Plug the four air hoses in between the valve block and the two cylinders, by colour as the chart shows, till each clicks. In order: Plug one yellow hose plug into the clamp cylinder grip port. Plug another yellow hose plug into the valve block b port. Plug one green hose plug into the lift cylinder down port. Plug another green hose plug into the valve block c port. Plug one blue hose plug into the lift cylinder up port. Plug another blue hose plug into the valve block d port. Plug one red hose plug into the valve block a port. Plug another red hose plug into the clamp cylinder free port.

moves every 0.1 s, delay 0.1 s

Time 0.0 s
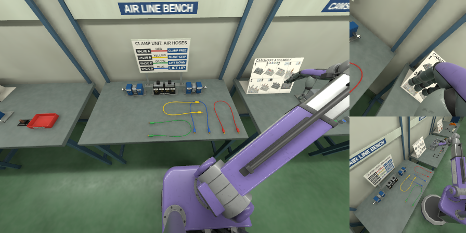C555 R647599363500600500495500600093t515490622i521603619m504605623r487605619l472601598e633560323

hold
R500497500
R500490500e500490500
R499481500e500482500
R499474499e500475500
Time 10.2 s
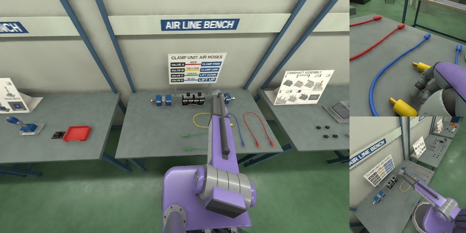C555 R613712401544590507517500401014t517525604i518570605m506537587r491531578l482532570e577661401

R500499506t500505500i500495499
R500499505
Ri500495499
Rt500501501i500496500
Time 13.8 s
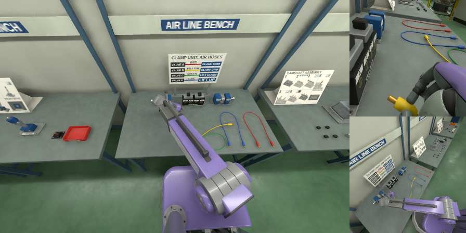C555 R503693406514589544596499471000t517535606i519558604m507533570r492528565l483531557e480645368

R438505502501481501500
R438509502501481501500
R443512504500482501500
R450515506500484501500
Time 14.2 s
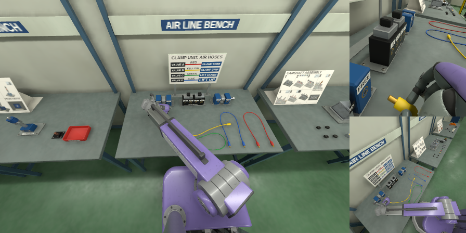C555 R477695407502588547600499497000t517535606i519558604m507533570r492528565l483531557e463647362

R465514509500489501500
R483508512
R495503512500498501500
Rt504525478i506477480r500500498l501500500
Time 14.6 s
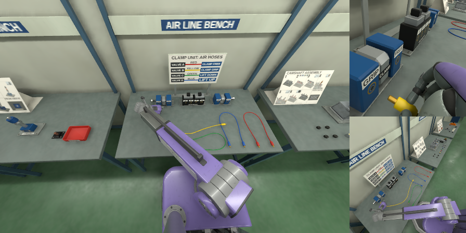C555 R461701410495588546599499512000t517535606i519558604m507533570r492528565l483531557e453652362

Rt503521482i505480484m500499498r500500497l500500498
Rt502517486i504484488r500500496
Rt502514489i503486491m500499499r500500498
Rl501500501
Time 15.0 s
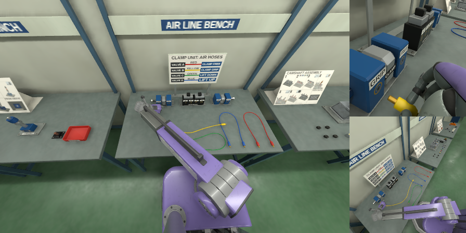C555 R461701412494588546599500513000t517535606i519558604m507532569r492528563l483531555e453652363

R502499501498500500500
R503498504495501500500
R505498507491501499500m500501501r499501500l500500502
R505499509488501498500
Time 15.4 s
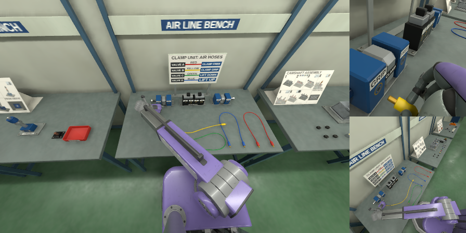C555 R461701413494590544599500513000t517535606i519558604m507532568r493528563l483531555e453651365

R504499510491501499500
R502498510495501500500
R502498507
R501499505
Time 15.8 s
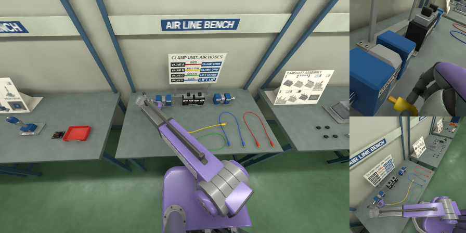C555 R463701416496595532599500512000t517535606i519558604m507532569r492529564l483531556e453649374

R501499505
R501499506
R501499504
Rt502516488i503485489
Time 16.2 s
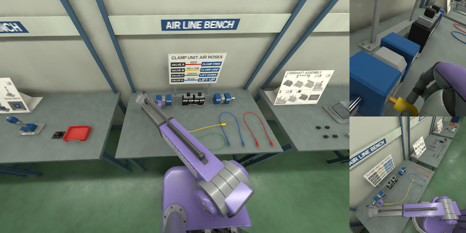C555 R463701419496595532599500511000t517535606i519558604m507532569r492529564l483531556e453649376

Rt503519486i504483487
Rt503521483i504480484
R500499501t504524481i505478482
Rt505526478i506477479
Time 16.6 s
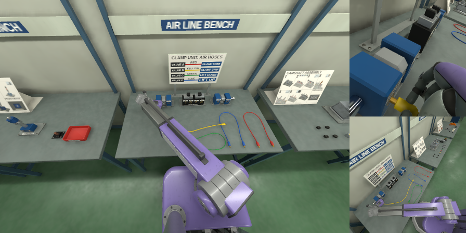C555 R463701419496595532599500511000t517535606i519558604m507532569r492529564l483531556e453649377

R500499502t505528475i506475476
R500499504
R500499505
hold
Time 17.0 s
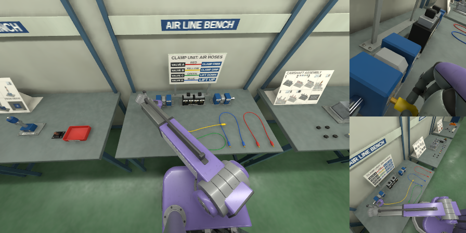C555 R463701419496595532599500511000t517535606i519558604m507532569r492529564l483531556e452649377

hold
R501500501
hold
R501499500
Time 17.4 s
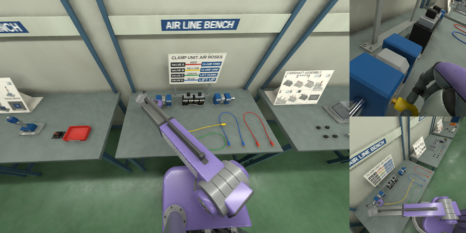C555 R463701420496595532599500511000t517536606i519558604m507532569r492529564l483531556e452649378

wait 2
Rt502517489i503485490
R501499501t500499500i500499500r500500499l499500500
Ri500501500r500500499l499500500
Ri500501500r500500501l501500500
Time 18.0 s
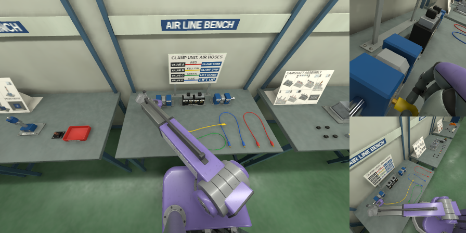C555 R463701420496595532599500511000t516535606i519559604m507532569r492529563l482531556e452649377

Rt501499500i500501500r500500501l501500500
R500500500t501498499i500501500
Rt500494501i499505501m500500501l500500501
Rt500492499i498509501m500501508r500500505l500500506
Rt500492500i498512501m500502509r499501510l500500510
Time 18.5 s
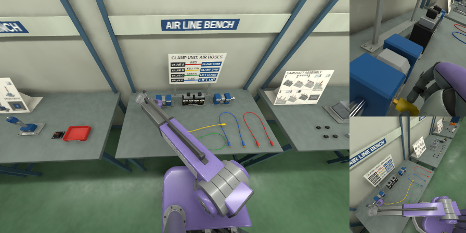C555 R463701420496595532599500511000t517532606i519562605m507532570r492529564l482531556e452649378

Ri499507500m499502509l501499508
Rt500499499i500502500m499503509r500501505l500501506
Rt500500498m499502507r500501503l500502504
Rm500501503r500501503l500502504
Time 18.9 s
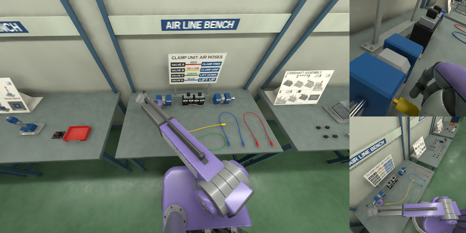C555 R463701420496595532599500511014t517524606i517572605m506535580r491530574l482530565e452649378

Rm500501503
Rr500501502
R501499498l500500502
R501500498502501500500m500500502
R501501498506502500500m500500501l500500502
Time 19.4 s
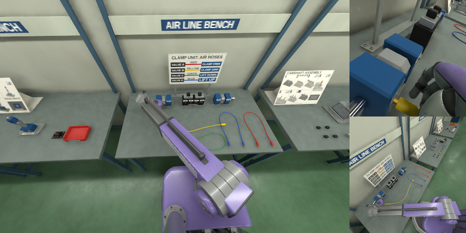C555 R463701420496595532599500511014t517525604i517571606m506536586r491531578l482532569e452649377

R501503498510504501500
R500504498512506501500
R500503498511505501500
hold
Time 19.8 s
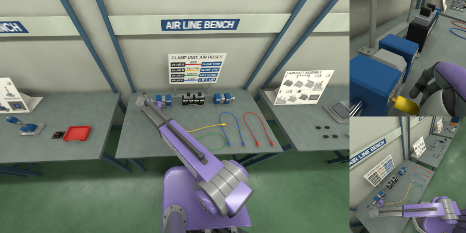C555 R463702420497590543600500506014t517525604i517571606m506536587r492532578l482532570e452652374

R501500499
hold
hold
hold
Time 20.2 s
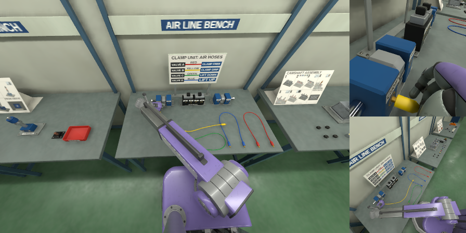C555 R462703420498588548600500504014t517525604i517571606m506536587r492532578l482532570e451654372

hold
Rm500501501
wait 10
Rm499500501
hold
Rt500501500i500498500m500500501
R502499501t500505500i500495499
R502498503i500495499m501500500
Ri500495499
Ri501495499
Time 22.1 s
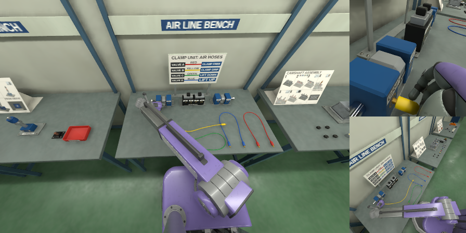C555 R463703421498588548600500504008t517529604i518567605m507536586r492532578l482532570e451654373

R501500500t500502500
Ri501496499
Rt500503500i500496499
Rt500503500i499501500
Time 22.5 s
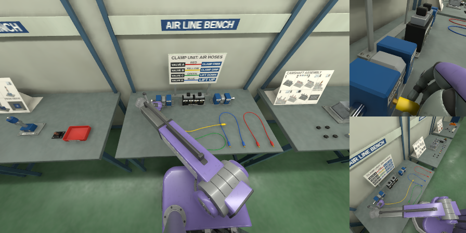C555 R463703421498588548600500504003t517531604i519562604m507536586r492532578l482532570e451654373

Rt500504500
Rt500501500i500499500
Rt501509495i502489494m500500499r500499498l501500499
Rt503519488i505479486m500498496r500499496l501499497
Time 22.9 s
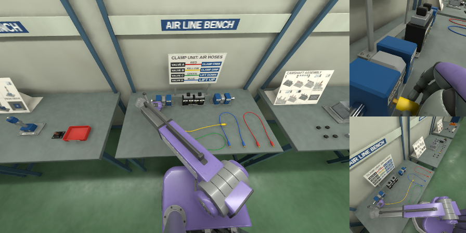C555 R463703421498588548600500504001t517533604i518563604m507536586r492532578l482532570e451654373

R501499498t505527480i507474478m500498496l502499496
R501499495i506476480m500498496r500499496l502499496
R502499491t504529479i506477481m500498496r500499496l502500496
R502499488t503530477i505479483m500499496r500499496l501499496
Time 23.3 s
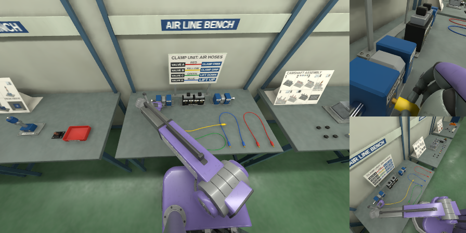C555 R463703420498588548600500504000t519534605i519557602m507534582r492530575l483531566e452654372

R502499488t503529475m500499496r500499496l501499496
Rm500499496r500499496l500499496
Ri505477481m500499496r500499496
Rm500499496r500499496
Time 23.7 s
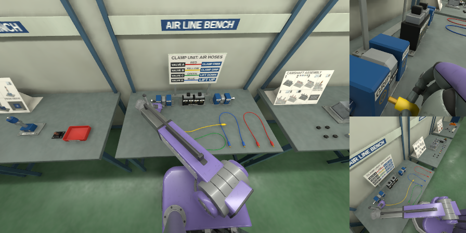C555 R463703417498588548600500504000t518535606i519558603m507533577r492529570l484530560e452654369

Rt504528474m500499496r500499496l501501498
hold
R500497500497500500500m500500497r500500496
R500496500494500500500i505477481l500501499
R500496501492500500500
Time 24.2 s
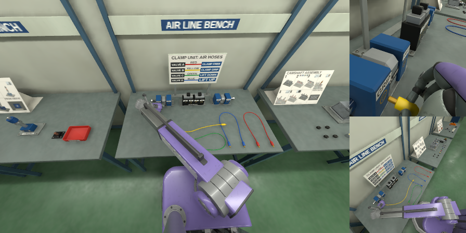C555 R463702417498589545600500504000t518536606i519558603m507532572r492528566l484531557e452653370

R500497502492500500500
R500498503m500501499r500501497
R501499504498500500500
R501499505
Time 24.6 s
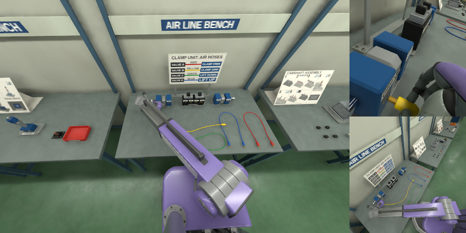C555 R463702417498593538600500504000t518536606i519558603m507532570r492529564l483531556e451651374

R501499506
R500499508
R498500510
R497500512
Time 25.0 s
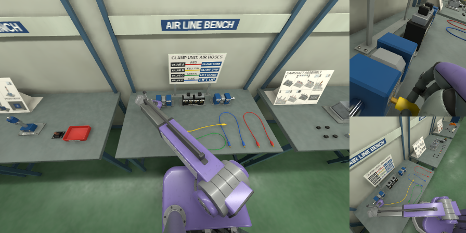C555 R462702420498593537600500504000t518536606i519558603m507533570r492529564l483531556e451651377

R497501512
R497501513500499500500t505526477i506476479
R498502513
R498502510
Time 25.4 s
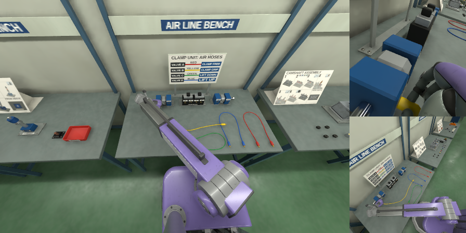C555 R462702423499593537600500504000t516537604i519560603m507533570r492529564l483531556e450651380

hold
R499502506
R501501502
R502500499
R503500497
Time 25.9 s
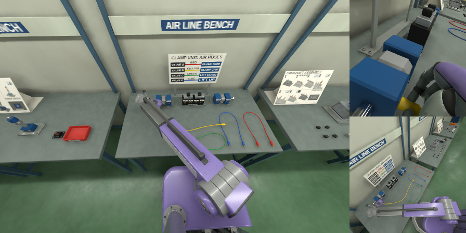C555 R462702423498593538600500504000t515537604i519560603m507533570r492529564l483531556e450651380

hold
hold
Rt504523482i505479485
R502500501t501510494i501491495r500500499
Rt500499500i500501500r500500501l499500500
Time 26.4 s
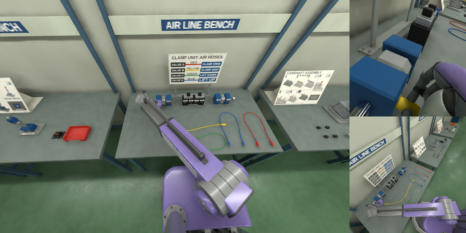C555 R462702422498593537600500505000t517537605i519559603m507533570r492529564l483531556e451651379

Rr499500500l500500499
Ri500501500r500500499l501500500
Rt501499499i500501500r500500499l501500500
Rt501497500i500502501
R501496499t501496500i500503500
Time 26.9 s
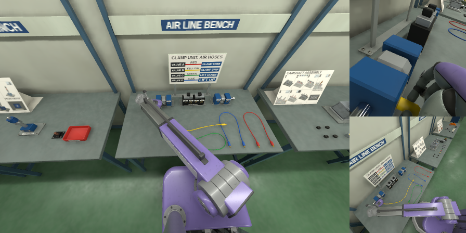C555 R462702422498593537600500505000t516534605i519561603m507533570r492529564l483531556e451651379

R501490498t500492500i499508502m500501507r500500503l500500502
R508482493500502500500t500490500i498508501m500501511r500499506l499500509
R520476488500506500500t500494500m499502511r499501509l499500511
R536477484501511500500t500498499i499502501m499502509l500500507
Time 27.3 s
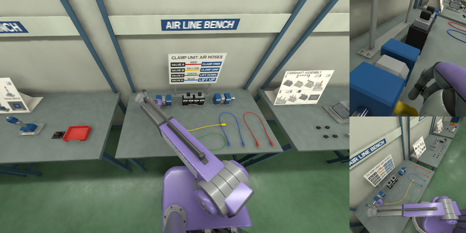C555 R463698421499593537600500504009t517527605i518568604m507533576r493529567l483531558e452648378

R551486482501515500500t500501499m499502506r499501505
R561494480501518500500m500501503r500501503l500501502
R564498480501520500500m500501503r500501503
R565499480501520499500m500501502l500501502
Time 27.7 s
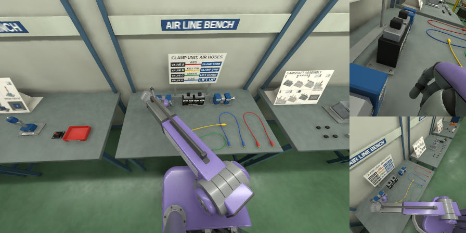C555 R482692414505592538599501485013t517525604i517571605m506535585r492530575l482531565e465642375

R565500480501520499500r500501502l500501504
R564499480500520499500
R564499480500520499500
R565499481501520499500
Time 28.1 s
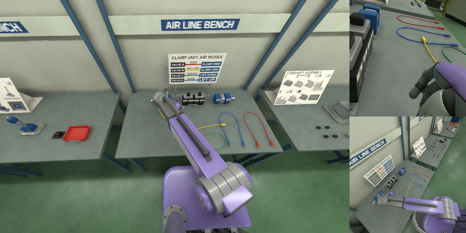C555 R508692406516592537591501459013t517525604i517571605m506536586r492531577l482532569e484642374

R565500481501520498500l500500501
R564500480500520498500
R563500480500520499500
R563500481501520499500
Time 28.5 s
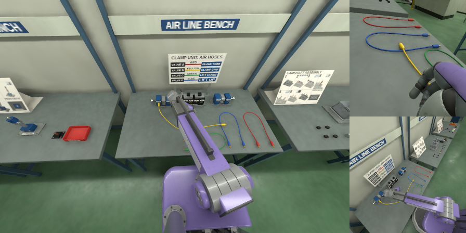C555 R534692398526591532577500436013t517525604i517571605m506536586r492531578l482532570e505642374

R564500481501519498500
R564501481500519498500
R563502481500519498500
R561504482500519499500
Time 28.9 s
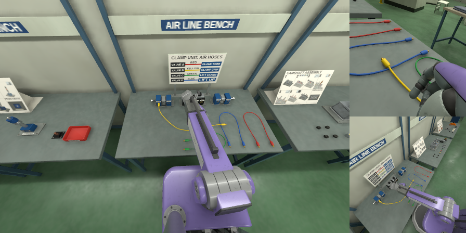C555 R559692390535591524557501418013t517525604i517571605m506536586r492531578l482532570e526642375

R561507482500519499500
R558512483500518498500
R550517486500515498500
R537518489500511498500
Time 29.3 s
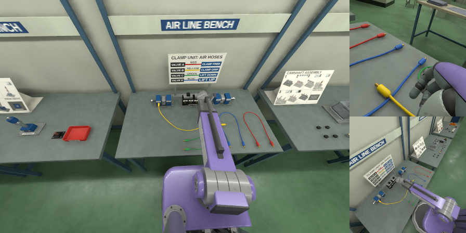C555 R583695383541590515534500406013t517525604i517571605m506536586r492531578l482532570e549645376

R523516493500507499500
R511511497
R504505499500501500500
R501501499
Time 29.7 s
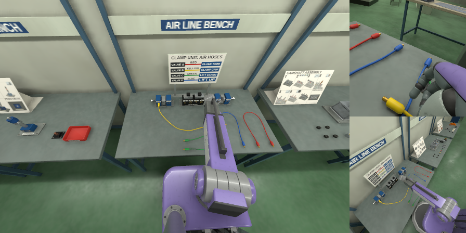C555 R594702380543590510523500403013t517525604i517571605m506536586r492531578l482532570e559651377

hold
hold
R503501498
R507503497500501500500
R512507494500502500500
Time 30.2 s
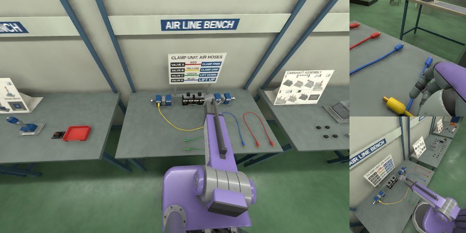C555 R595702380543590510523500403013t517525604i517571605m506536586r492531578l482532570e560652377

R515511491500503500500
R512517492
R507520495t500502500i500498500
R503517499500501500500t501505500i501495500
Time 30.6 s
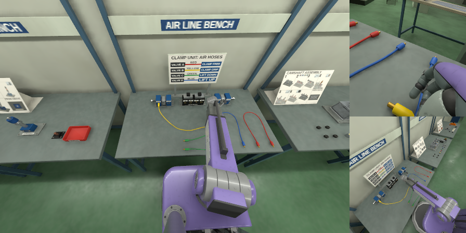C555 R600707377543590509520500402013t517525604i517571605m506536586r492531578l482532570e564656376

R501511499
R500505499i501495499
Rt500502500i501495499
Ri500495499
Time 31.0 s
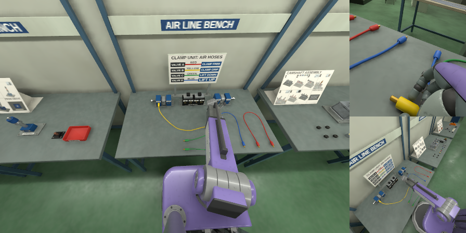C555 R600712376544590508519500402007t518529604i518566605m506536586r492531578l482532570e565660376

Rt499502500i500495499
Rt500503500i501495499
Rt500504500i501495499
Rt501505497i501494497
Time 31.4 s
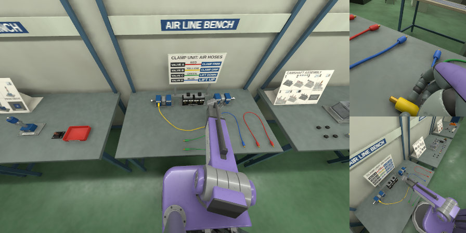C555 R600712376544590508519500402002t517531605i519561604m506536586r492531578l482532570e565660376

Rt502517490i503484489m500499496r500499496l501499497
R500497500500499500500t504526482i506477480m500498496
R500491500500498500500t503528481i506476478m500498496r500499496l502499496
R498481501500497500500t503529479i506476478m500498496r500499496l502500496
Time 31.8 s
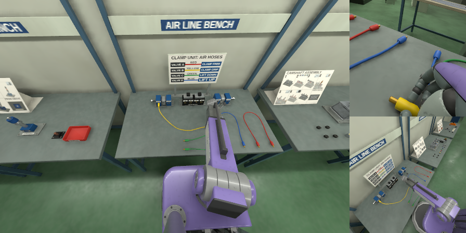C555 R600712376544590508519500402000t518533604i519558603m506535584r492531575l482531568e565660376

R493469504500495500500t503530478m500498496r500499496l502500496
R483463509500490500500t504529477m500499496r500499496l501499496
R471464515500482500500t505529476m501499496r500499496l501499496
R462474521500475500500m501499496r500499496l500499496
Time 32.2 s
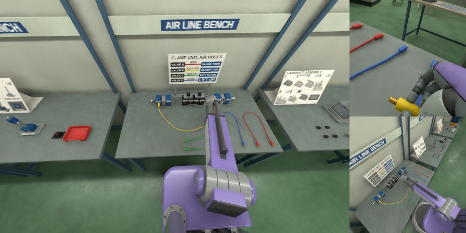C555 R597701379542590512527500404000t517535605i519557603m506533579r492529572l484531563e560650375

R457484524501471499500t505528475m500499496r500499496
R455493525501469500500m500499496r500499496l500500498
R455498526500469500500
R454500527500468500500m500500497r500500497l500501499
